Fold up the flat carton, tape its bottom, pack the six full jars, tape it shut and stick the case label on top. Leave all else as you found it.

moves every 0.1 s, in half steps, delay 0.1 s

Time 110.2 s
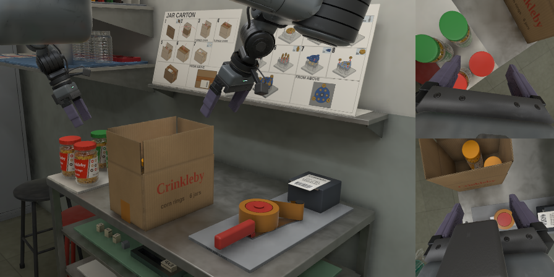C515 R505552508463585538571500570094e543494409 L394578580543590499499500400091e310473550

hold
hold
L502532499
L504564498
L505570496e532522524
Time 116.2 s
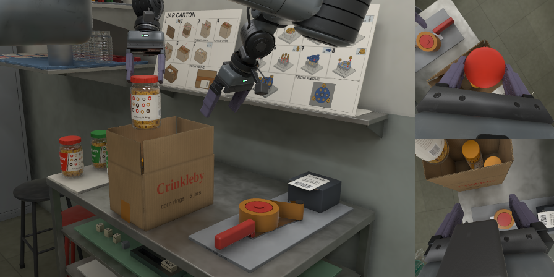C515 R505552508463585538571500570094e543494409 L457537517500591458400500501071e387457569

L504596498489500500500
L504604498482500499500
L499606498485500500500
L497608499491500499500
L500606494502500499500
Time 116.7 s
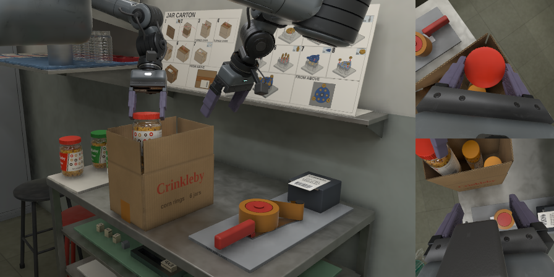C515 R505552508463585538571500570094e543494409 L457566516499585447400500501071e391475569

L500604485513498501500
L500602480517498499500
L499600483514500498500
L499584492511500500500
L501562497
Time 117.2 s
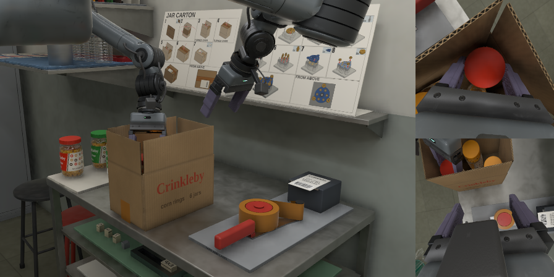C515 R505553507463585538571500570094e543494409 L457593512499590457400500501071e399489564

L501540502
L500522500
L500510500500500500510
L500504500500500500508
hold
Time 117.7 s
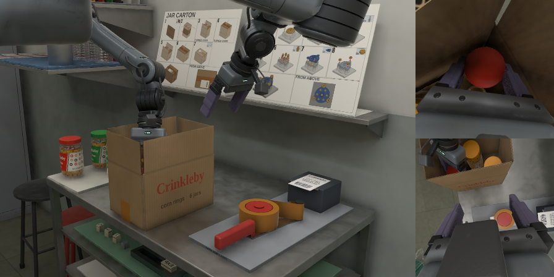C515 R505552508463585538571500570094e543494409 L457600512499591458400500501071e400493562

hold
hold
hold
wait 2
L501468502
L500436504
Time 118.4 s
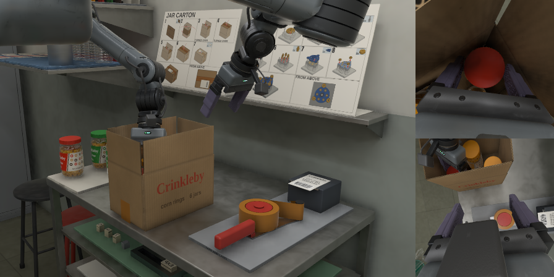C515 R505553507463585538571500570094e543494409 L457599512499591457400499501079e400493562

L500414515
L500402520
L500394520
L500396515500500500511e480432515
L496410510500496500500
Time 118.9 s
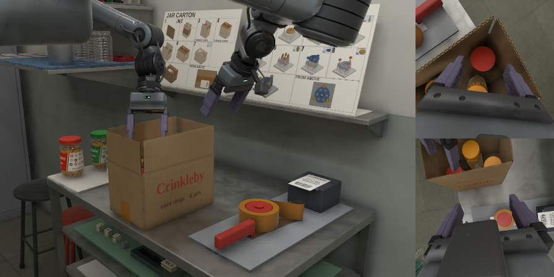C515 R505553508463585538571500570094e543494409 L457570517500591458400500500079e393475568

L491428510498490501500
L484458518498478501500
L476486525500470500500
L471500529500466500500
L469502530500464500500
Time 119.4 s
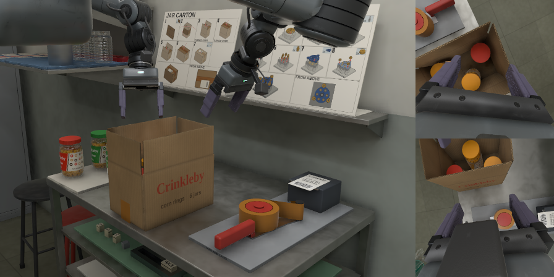C515 R505552508463585538571500570094e543494409 L452560522509591459402500478090e378470571

L469502530500464500500
L470502532500464500500
L472502531498464501500
L472502531500464500500
L470502532500464500500
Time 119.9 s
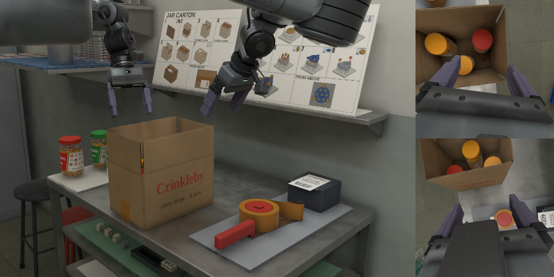C515 R505552508463585538571500570094e543494409 L443560531523591464416500446090e359473572

L470502532500464500500
L470502532500464500500
L470502532500464500500
L470502532500464500500
L468502533500464500500
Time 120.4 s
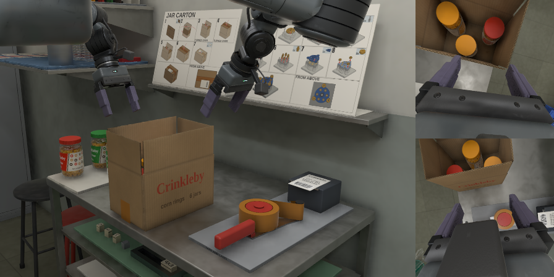C515 R505552508463585538571500570094e543494409 L435561540534591474440500420090e342474568

L468502533500464500500
L469500535500464500500
L469500535500464500500
L468502533500466500500
L468502533500464500500
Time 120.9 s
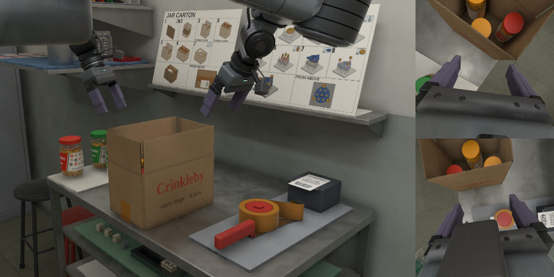C515 R505552508463585538571500570094e543494409 L426561550541591487471500404090e327474562

L468502533500464500500
L468502533500464500500
L469502535500464500500
L467500535500464500500
L466500534500464500500
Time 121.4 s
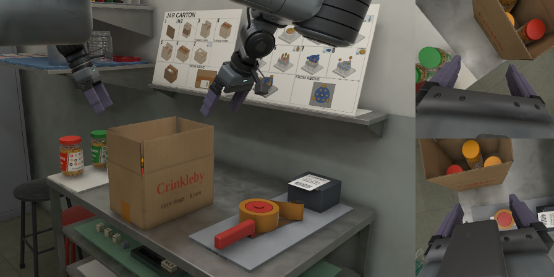C515 R505552508463585538571500570094e543494409 L418561559543590501503499400090e319474557

L466502532501464502500
L466502534501464502500
L466502534500466500500
L466504534500464500500
L466506534500464500500
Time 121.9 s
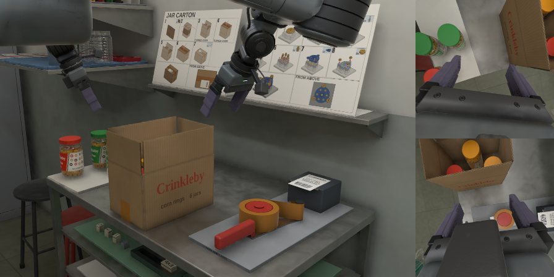C515 R505553508463585538571500570094e543494409 L407562569539591516540499408090e311473550

L466506534502464499500
L466508534502464499500
L469512535500464500500
L469516535500464500500
L466516534500464500500
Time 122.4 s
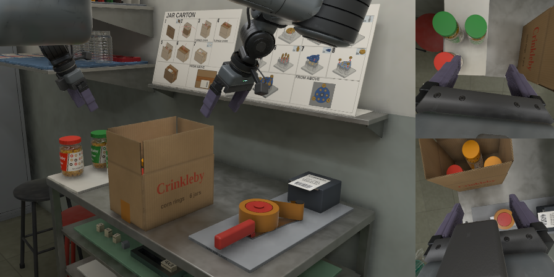C515 R505552508463585538571500570094e543494409 L398565579531590529569499428090e308473548

L466518534501464502500
L469520535501464502500
L470522532500464500500
L467522531500464500500
L467520531500464500500
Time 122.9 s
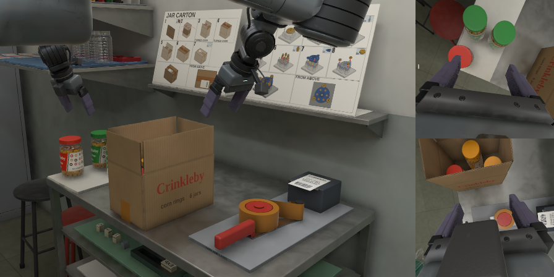C515 R505553508463585538571500570094e543494409 L389571588519591538590500457090e310474549

L468520533500464500500
L468522533500464500500
L470520532500464500500e518502516
L469520530500464500500e519498518
L471518529501468502500
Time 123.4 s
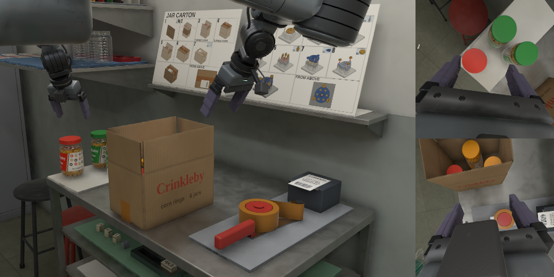C515 R505552508463585538571500570094e543494409 L381576597505591542600499490090e314474553

L481512517501480502500
L493504505
hold
L500500500
L499506498
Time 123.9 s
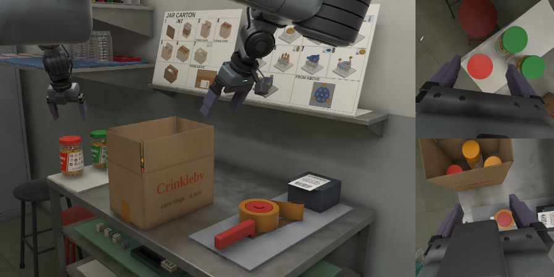C515 R505552508463585538571500570094e543494409 L378578599500590543600500499090e315475554

L498532494
L494560492
L495568489
L496564491
L496558495
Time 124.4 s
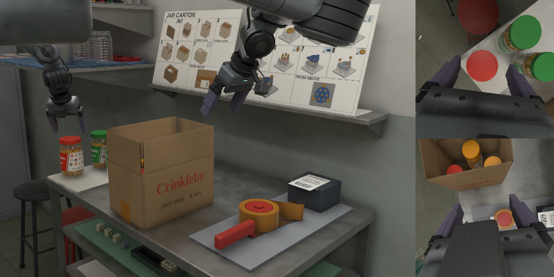C515 R505553507463585538571500570094e543494409 L377591597500591542600500499090e318478556

L499550498
L499530498
hold
hold
L503498501500500500477
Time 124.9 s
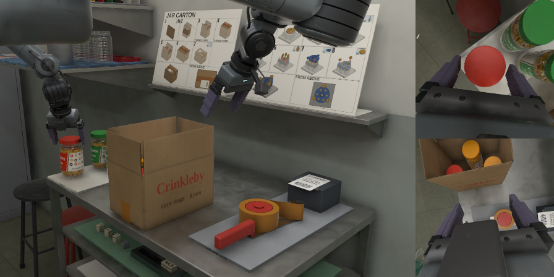C515 R505552508463585538571500570094e543494409 L376599597500590543600500499090e322482558

hold
hold
hold
hold
hold
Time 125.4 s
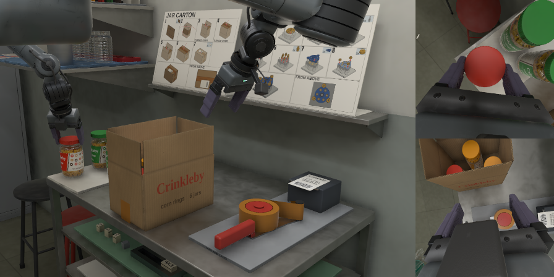C515 R505552508463585538571500570094e543494409 L377599597500591543600500499072e322482558

L500492500500498500500
L500456500500488500492
L498416501500476500500
L499400503500472500500
L500398500500472500500
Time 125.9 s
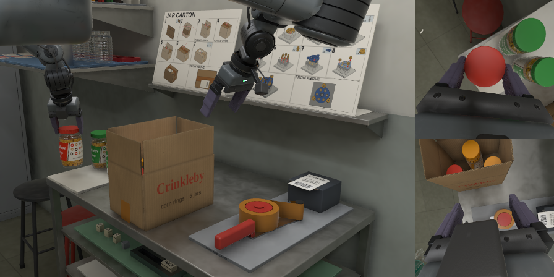C515 R505552508463585538571500570094e543494409 L377584597495590542599500514072e319478556

L500398500500470500500e502472506
L502404499498470501500
L507426495499476503500
L510454487501482502500
L513466486500484500500
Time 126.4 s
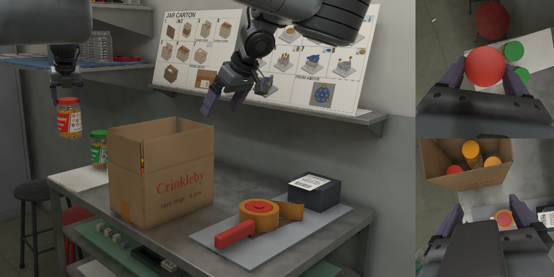C515 R505552508463585538571500570094e543494409 L378563596485591540594500535072e321473558

L516466487500486500500e528476521
Re500500500 L522470480500484500500e545450524
L529474475500482500500e557440528
L531476470498482501500e563438526
L532474467498480501500e572440522
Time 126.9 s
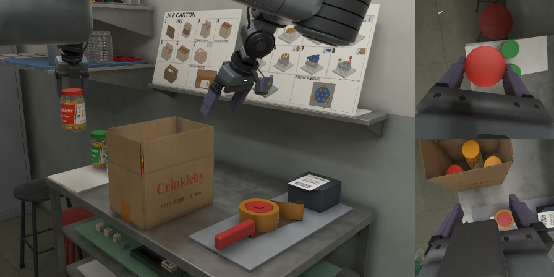C515 R505552508463585538571500570094e543494409 L385554589479591537586499551072e335460565

L545468457500474500500e591432520
L556462446500468500500e608428515
L561458439498466501500e613428505
L561458439498464501500e612428492
L563458439500464500500e608424478
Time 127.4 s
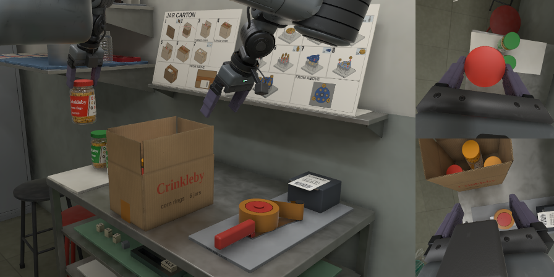C515 R505553508463585538571500570094e543494409 L398545576470591530570500572072e357445568

L565458438499466498500e604422463
L564464436497466499500e592440461
L568470435497466499500e584458462
L573482430497468499500e583474465
L574492428500470500500e580494473
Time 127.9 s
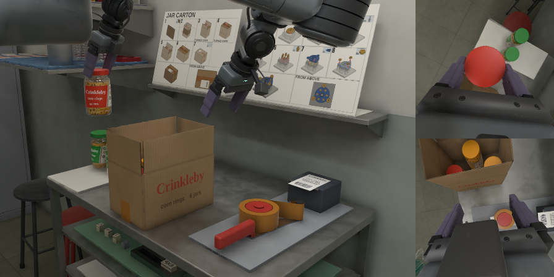C515 R505553508463585538571500570094e543494409 L415535559462590519542499591072e384426559

L574500428500472500500e574510480
L576502427497472499500e573506472
L576502427497472499500e571498463
L574502428499472498500e566508466
L574504428500472500500e562520472
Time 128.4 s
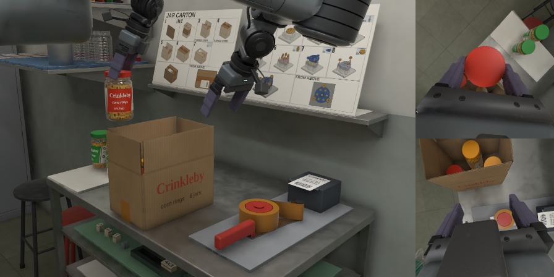C515 R505552508463585538571500570094e543494409 L436535539458590507516500599072e405426550

L568502435500474500500
L541500459499484498500
L512500486
L501500502500500500500
hold
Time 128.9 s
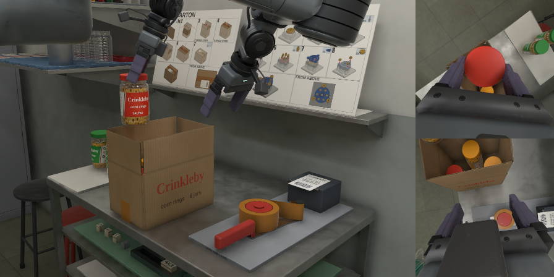C515 R505553508463585538571500570094e543494409 L447535527458591500500500600072e416430545

hold
L498544501501500502500
L498588501500500506500
L498604496499500513500e559576486
L499604498501500517500e566584472
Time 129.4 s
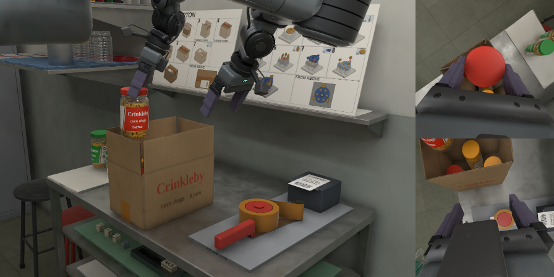C515 R505552508463585538571500570094e543494409 L447551527452588500500500600072e425442544

L498606501501500513500e555588475
L496606500e532580489
L487606501501502491500e501576517
L481606501499502483500e474580541
L481602501499500483500e466590543
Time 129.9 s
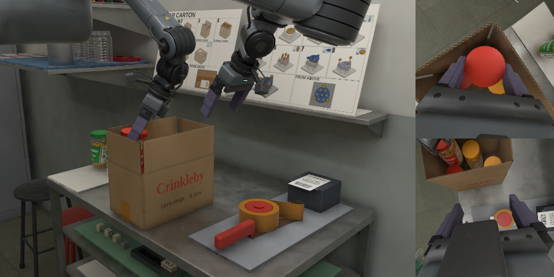C515 R505552507463585538571500570094e543494409 L445578527451587501501500600072e432460542

L487594501501500487500e472588527
L496572500e480570510
L497552499
L500530500
L502516499499500498510
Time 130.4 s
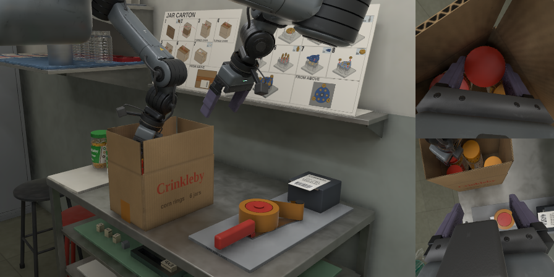C515 R505552507463585538571500570094e543494409 L443599527457590501501500600072e426482547

L501506502500500500507
hold
hold
hold
hold
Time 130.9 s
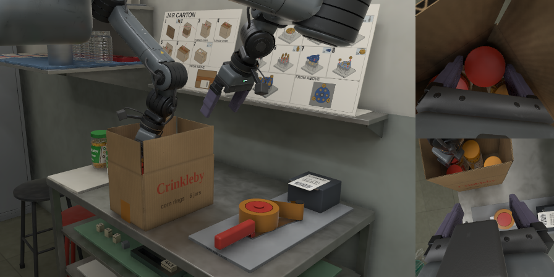C515 R505552508463585538571500570094e543494409 L443600527457590501501500600079e426483547

hold
hold
L502470499
L504436498
L513414501
L520402500
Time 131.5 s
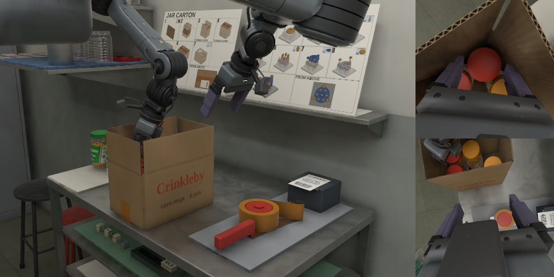C515 R505552508463585538571500570094e543494409 L444588527458591501501499600079e425475550

L520394500e495420509
L513396501500500500512e497406497
L501410508500504500500e488412498
L490428522498510501500e480436504
L476458545499520503500e476458510
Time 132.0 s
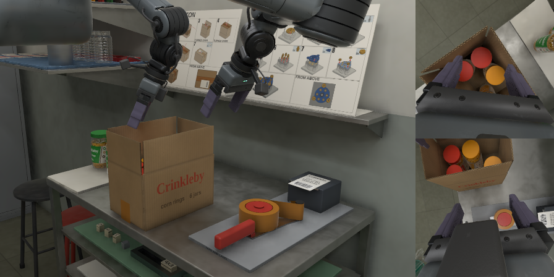C515 R505552507463585538571500570094e543494409 L446562530458591502505500600091e421453551

L465488562501530502500e475472513
L460502569500534500500e468478518
L459502574500536500500e467480518
L460502575500536500500e468480516
L462504575500536500500
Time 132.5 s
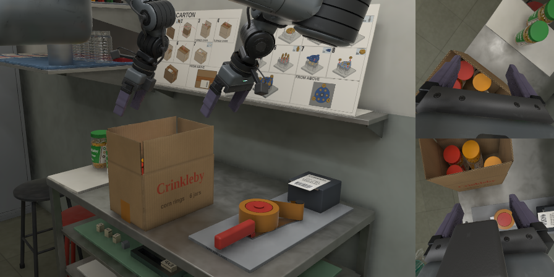C515 R505552508463585538571500570094e543494409 L436560549461591515536500593091e413446555

L461504573500536500500
L461502573500536500500e454494524
L461502573502536499500e441504531
L461502573502536499500e435510532
L460502571501536502500e427516533
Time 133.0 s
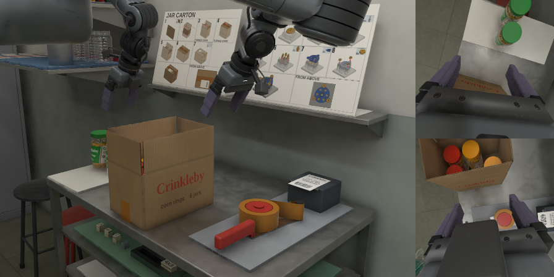C515 R505553508463585538571500570094e543494409 L425561569469591528566500575091e398445563

L463502572500536500500e418522532
L463504572500536500500e413528530
L461506573500536500500e414526523
L463512572500536500500e406530518
L463518572502536499500e398550515
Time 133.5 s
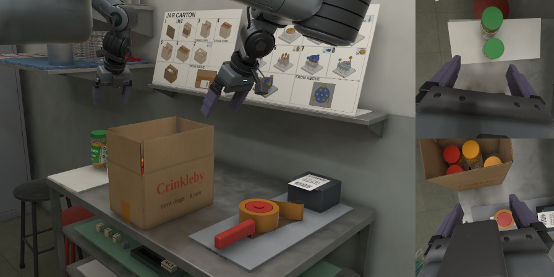C515 R505553508463585538571500570094e543494409 L414563590480591537588500548091e374452570

L461528573502536499500e397560508
L461536573500536500500e402560500
L461540573500536500500e407560491
L461542573502536499500e417554487
L461542573502536499500e434536487
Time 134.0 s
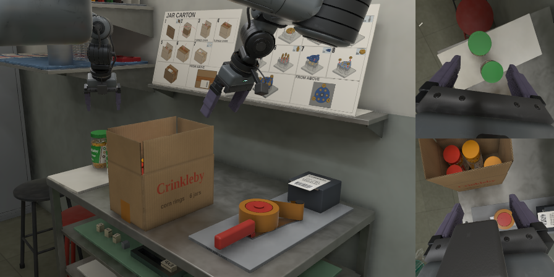C515 R505553507463585538571500570094e543494409 L403573610493591542599501516091e348468570

L466538569501534497500e445530484
L481524543499522498500e466522491
hold
hold
hold
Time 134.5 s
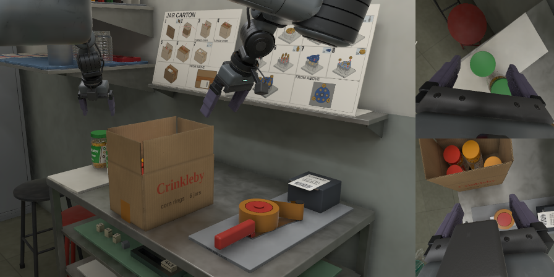C515 R505552508463585538571500570094e543494409 L398578620500591542600500499091e341473568

hold
hold
L504500498
L503500497
hold
hold
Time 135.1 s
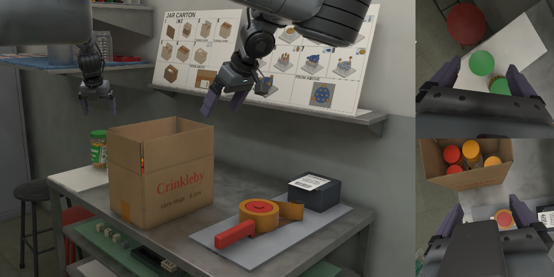C515 R505552508463585538571500570094e543494409 L399578619500591542600500499091e341473568

hold
L500532500
L500564500
L498572496
L499564498
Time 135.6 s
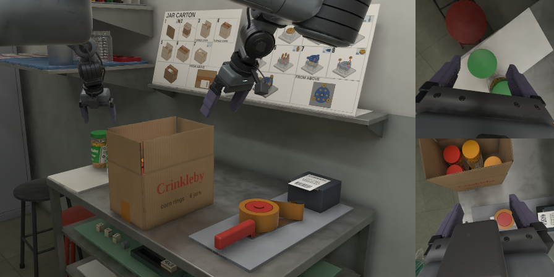C515 R505553507463585538571500570094e543494409 L399589619500591542600500499091e345478569

L498558501
L500550500
L499530498
hold
hold
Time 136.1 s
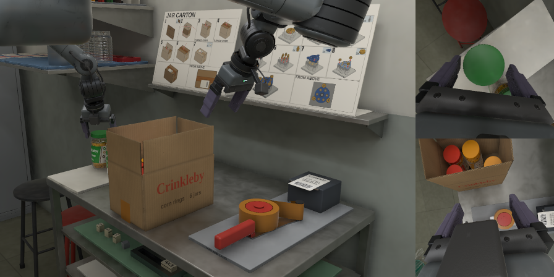C515 R505552507463585538571500570094e543494409 L399600619500591542600500500091e349483569

L501498502500500500476
hold
L500500500
hold
hold
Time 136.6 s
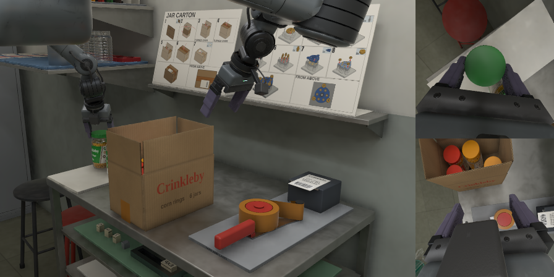C515 R505552508463585538571500570094e543494409 L399599619500591542600500500071e349483569

hold
L500494500500500500493
L500456500500500500504e485474500
L500416500e469452498
L499398503
L500398500
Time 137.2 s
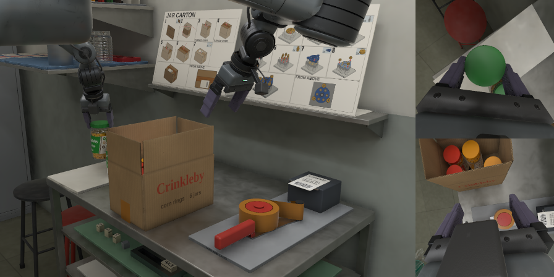C515 R505552508463585538571500570094e543494409 L398587619501591542600500499071e345477569

L502400499
L504402500
L515410489
L529422475
L546438461e523474508
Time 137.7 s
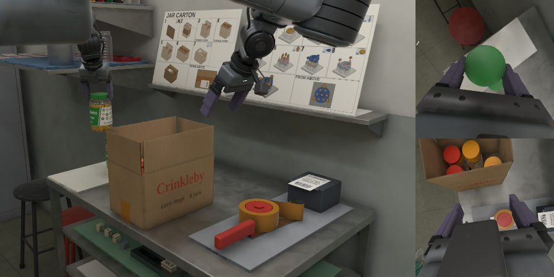C515 R505553508463585538571500570094e543494409 L402559616501591542600500499071e336467566

L561450448e543472514
L567456442
L568458441
L568458441e568464513
L570456440e577440507
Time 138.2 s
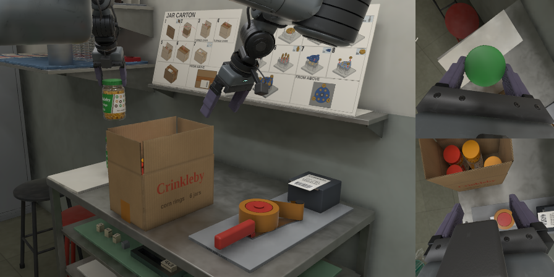C515 R505553507463585538571500570094e543494409 L420546600501591542600500499071e351459570

L568456439e582426498
L566458440e583428491
L566464440e584432484
L569470438e587448481
L573482437e594458476
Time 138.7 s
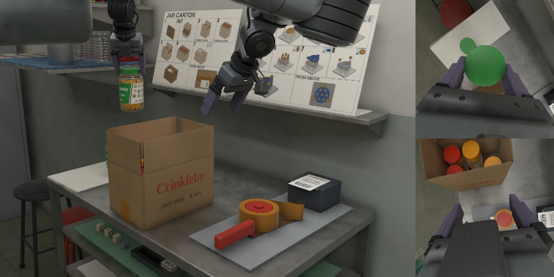C515 R505553508463585538571500570094e543494409 L439535583500591542600500500071e375440567

L574494434e595468473
L574500434e593480469
L574502434e594478460
L574502434e592484455
L576500433e587494455
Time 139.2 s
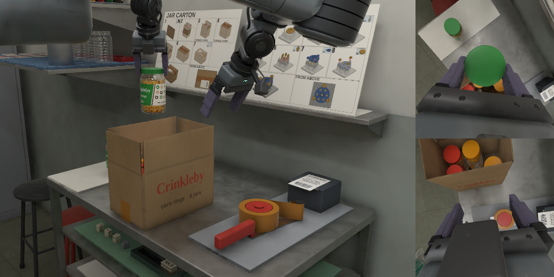C515 R505553508463585538571500570094e543494409 L459535565500591542600500500071e401434557

L573502432e585488445
L569502438e576488442
L541500463
L514500487
hold
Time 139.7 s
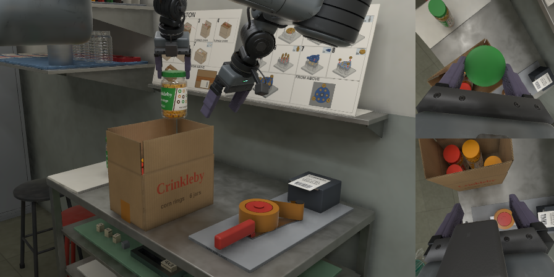C515 R505553507463585538571500570094e543494409 L473535552500591542600500500071e416432546

hold
L498498501
hold
L500522500502500499500
L500566500504500500500
